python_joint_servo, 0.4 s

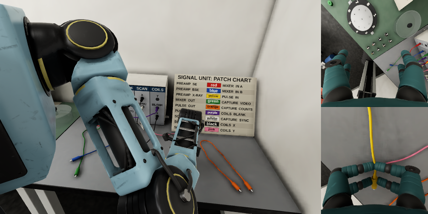R joints -51 2 57 120 44 -87 16, 76 -495 19, 3 2 -100, 50 -87 0, 0, tips 19 -6 107, 19 6 107, -19 11 107, -19 -11 107. L joints 125 16 -124 69 -50 84 -33, 547 107 361, 0 0 -100, 29 -96 0, 112, tips 19 66 131, 19 -66 131, -19 -66 131, -19 66 131. Torso joints 768. Base. Camera -256 -198 520, 76 -44 -48, -49 -87 3
right.servo_j([-0.897, 0.043, 0.989, 2.092, 0.764, -1.519, 0.271])
right.gripper.move(0.000)
right.move_thumb(0.019, -0.006, 0.107)
right.move_index(0.019, 0.006, 0.107)
right.move_middle(-0.019, 0.011, 0.107)
right.move_ring(-0.019, -0.011, 0.107)
left.servo_j([2.180, 0.276, -2.166, 1.200, -0.878, 1.462, -0.568])
left.gripper.move(0.112)
left.move_thumb(0.019, 0.066, 0.131)
left.move_index(0.019, -0.066, 0.131)
left.move_middle(-0.019, -0.066, 0.131)
left.move_ring(-0.019, 0.066, 0.131)
torso.move(0.768)
base.move(0.000, 0.000, 0.000)

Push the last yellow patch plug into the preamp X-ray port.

right.servo_j([-0.900, 0.047, 1.000, 2.105, 0.775, -1.535, 0.277])
right.move_thumb(0.019, 0.003, 0.099)
right.move_index(0.019, -0.008, 0.095)
right.move_middle(-0.019, -0.005, 0.095)
right.move_ring(-0.019, 0.003, 0.095)
